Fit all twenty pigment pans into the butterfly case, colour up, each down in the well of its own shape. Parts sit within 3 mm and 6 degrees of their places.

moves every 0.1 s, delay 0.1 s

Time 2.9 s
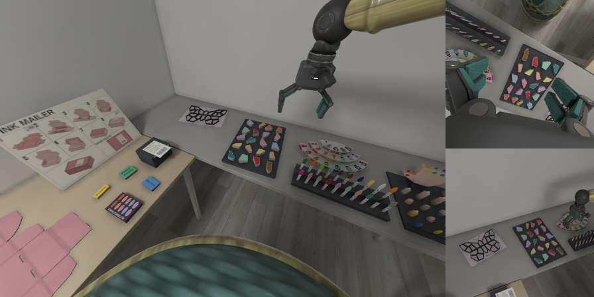C544 R563566361500600500404500528112e622475261 E517544

hold
B501500503
B504500512
B508500524
R498501502 B511500536
B515501547
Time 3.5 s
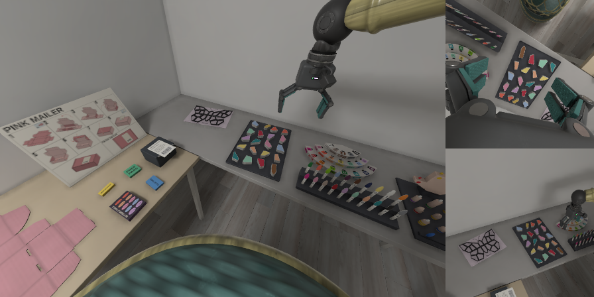C544 R563566361500600500404500528112e622475259 E517544

B518501557
R499500502 B521501563
R499500501 B523501570
B525502576
R498500501 B525502579
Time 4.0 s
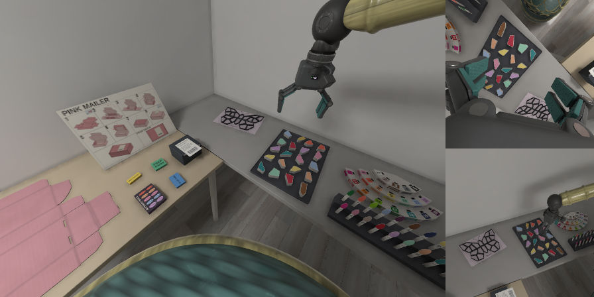C544 R562566361500600500404500528112e622475256 E517544

B525502578
B525502576
B525502573
B523502568
B520501561
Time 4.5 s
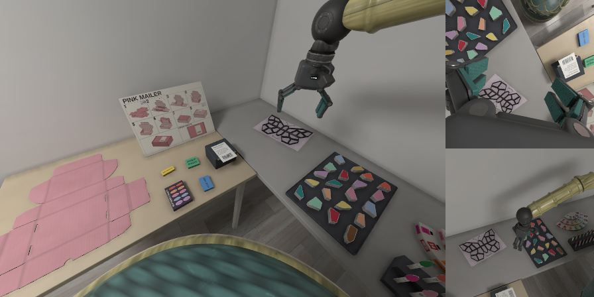C544 R562566361500600500404500528112e622475257 E517544

B517501552
R500499498 B514501543
B510501533
R501500499 B506501521
B503501509
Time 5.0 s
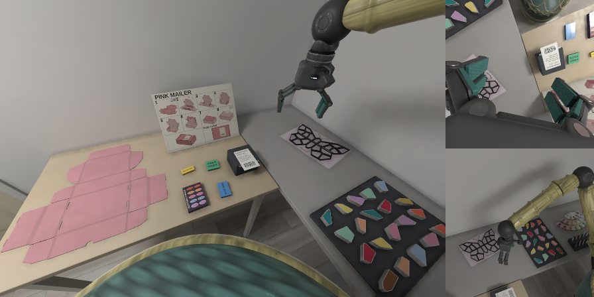C544 R562567361500600500404501528112e622475260 E517544

R501499498
hold
R500500500
hold
hold
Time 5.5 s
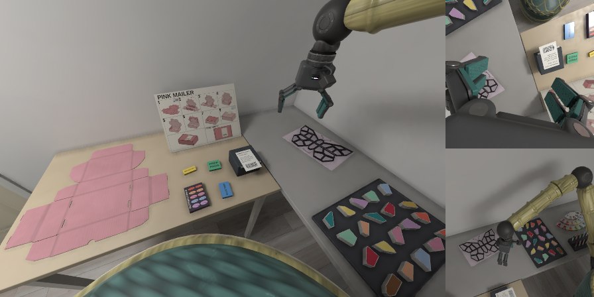C544 R563566361500600500404500528112e622475261 E517544

hold
B500500500 E492499
E470497
E438494
E404490
E378488
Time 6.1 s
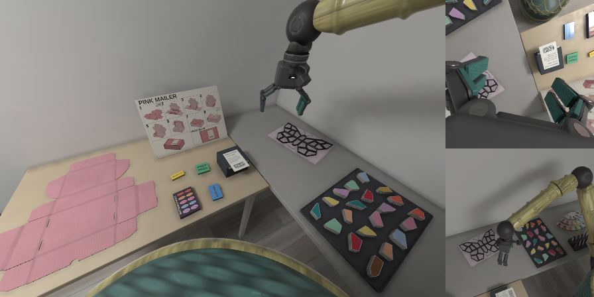C543 R542567369500600500401500513112e616476279 E508543

E365486
E365486
E381488
E410491
E447495
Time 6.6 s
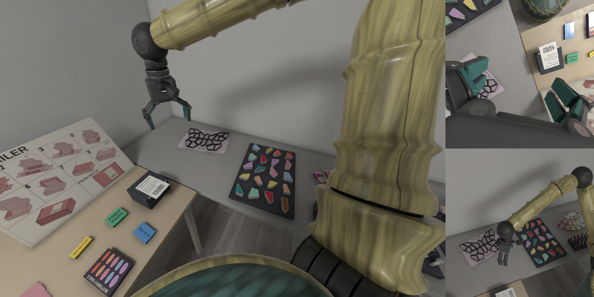C539 R445568364500600500414500448112e558477341 E469539

hold
hold
hold
hold
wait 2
R503500500500500500460
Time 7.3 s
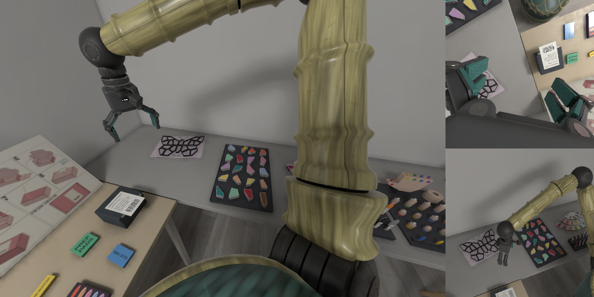C539 R428568356500600500422500437112e543477348 E461539

R507500501500500500460
R517500504500501500460
R528500507500502500460
R540499510500503500467e541506501
R549499512500503500500e550510501
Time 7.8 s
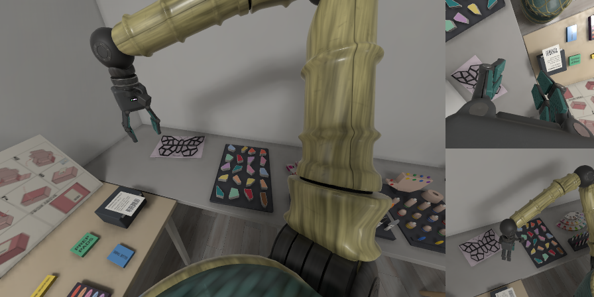C539 R435569358500600500421500439054e550478347 E461539

R556500513500503500500e556513500
R559500514500503499500e560515498
R560500514500503499500e560519496
R559500514500503499500e559523494
R552502513500503499500e551523495
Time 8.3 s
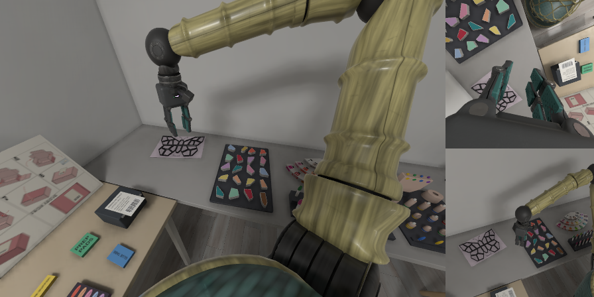C539 R464569365499600500418500443038e581486347 E461539

R544503511e543522496
R540504510500502499500e541532503
R540509509500502499500e544549514
R543515511500503499500e544563519
R543519511e542569518
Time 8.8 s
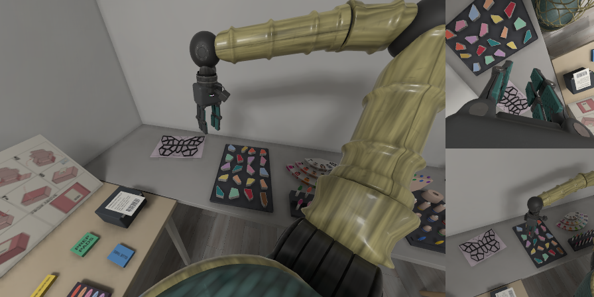C539 R489571371499600500415499447038e608504348 E461539

R540523510500502499500e538573515
R538526509500502499500e533574511
R538530509500502499500e530577507
R536533509500503499500e526576503
R533536508e521577500
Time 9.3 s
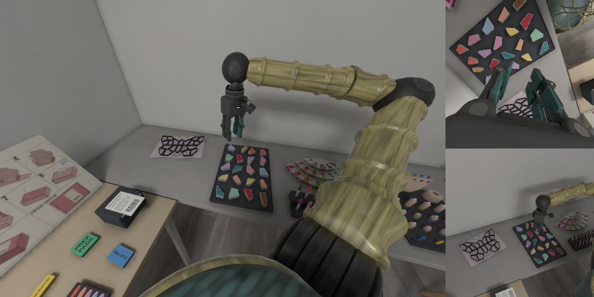C539 R510583376499600500413499450038e628544355 E461539

R531537507500502498500e516578498
R530539507500502498500e513576492
R529541507500503499500
R525538506500503499500e510561484
R521535504500503499500e510541481
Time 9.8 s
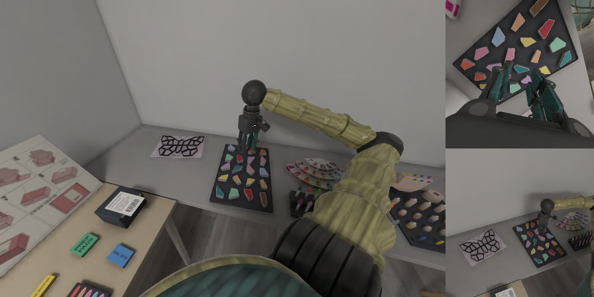C539 R527604380499600500411499454038e637587351 E461539

R515526503e509521484
R509517501501501499500e508510488
R504509501e503503495
Re502497498
hold
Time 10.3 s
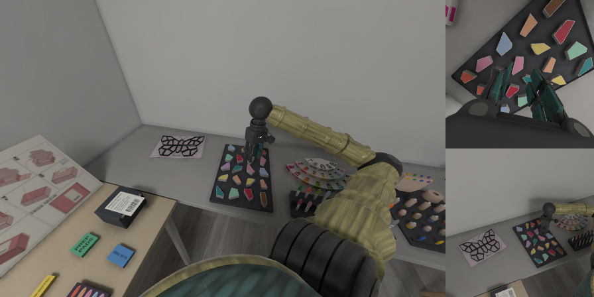C539 R534616382499600500410500457038e641599344 E461539

hold
hold
hold
hold
R500500499e503494498
Re503490498
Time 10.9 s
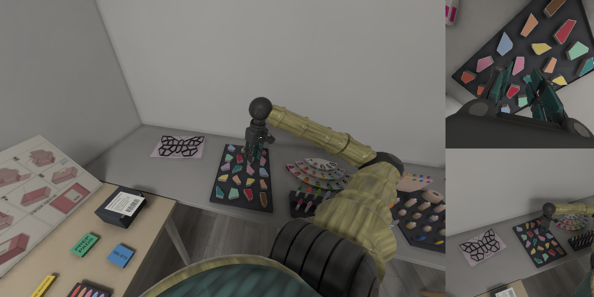C539 R534617382500600500410500457038e642599344 E461539

hold
Re502491499
hold
Re503490498
hold
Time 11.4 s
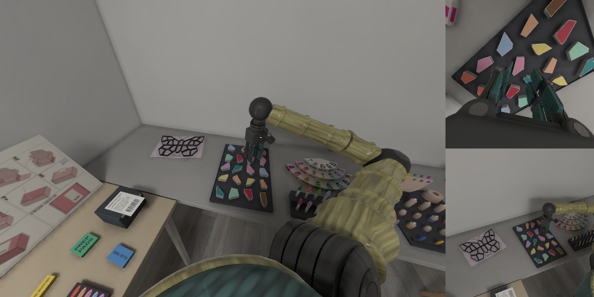C539 R534617382500600500410500457038e643594343 E461539

Re502492499
R500499500
Re501491499
hold
Re501491499
